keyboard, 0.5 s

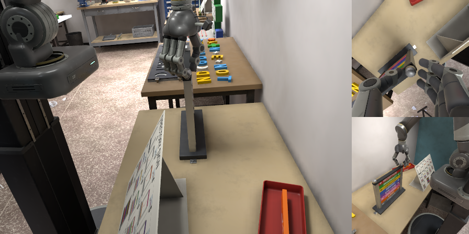R 6 282 832, 0 100 0, -72 0 -70, 38, tips 0 -32 176, 30 29 178, 0 30 178, -30 29 178. Base. Camera 623, -5 48 88, 100 9 0

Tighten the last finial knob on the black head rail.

> r2 q54
